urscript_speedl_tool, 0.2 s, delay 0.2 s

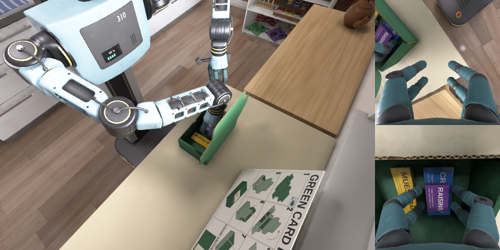R 75 670 395, 0 100 0, 62 0 79, 54, tips 18 -35 131, 19 35 131, -19 34 131, -19 -35 131. L 100 590 587, 3 99 -14, -20 14 97, 39, tips 19 28 131, 19 -28 131, -19 -27 131, -19 28 131. Base. Camera 1443, -4 85 53, 100 5 0

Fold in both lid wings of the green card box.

speedl(in_tool([0.000, 0.000, -0.107, 0.00, 0.00, 0.00]), a=5) # right
rq_move(131) # right
set_thumb([0.000, 0.000, 0.000]) # right
set_index([0.000, 0.000, 0.000]) # right
set_middle([0.000, 0.000, 0.000]) # right
set_ring([0.000, 0.000, 0.000]) # right
speedl(in_tool([0.000, 0.000, 0.000, 0.00, 0.00, 0.00]), a=5) # left
rq_move(165) # left
set_thumb([0.000, 0.000, 0.000]) # left
set_index([0.000, 0.000, 0.000]) # left
set_middle([0.000, 0.000, 0.000]) # left
set_ring([0.000, 0.000, 0.000]) # left
set_base([0.000, 0.000, 0.00])
